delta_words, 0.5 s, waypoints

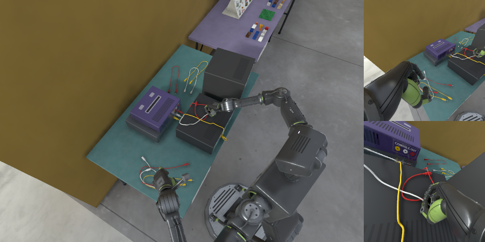R 188 1274 804, -10 99 -11, -55 4 83, 0, tips 20 48 105, 21 61 107, 6 44 63, -10 41 57, -22 41 52. L -52 972 286, 30 91 30, 70 1 -71, 11, tips 18 -28 106, 17 -66 108, 7 -43 74, -10 -40 66, -21 -40 59. Base. Camera 1391, 0 86 51, 100 0 0

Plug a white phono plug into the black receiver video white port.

R right 7 up 10 near 6 ccw 12t501515488i500484491m500500499r499502499l500501499 L left 1 open 1t500500500i500500500m500500500l500500500 B500500500
